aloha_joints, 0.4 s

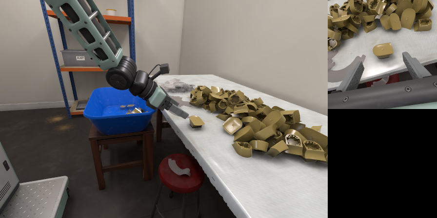R joints 19 42 25 111 -158 30 -32, 879 -130 776, 83 -3 -56, -4 -100 0, 84. Torso joints 488. Camera 686 -573 988, 27 87 -41, 96 -27 4
[0.339, 0.741, 0.435, 1.932, -2.765, 0.516, -0.557, 0.76, 0.488]

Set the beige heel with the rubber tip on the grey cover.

[0.360, 0.774, 0.468, 1.878, -2.729, 0.495, -0.629, 0.76, 0.488]
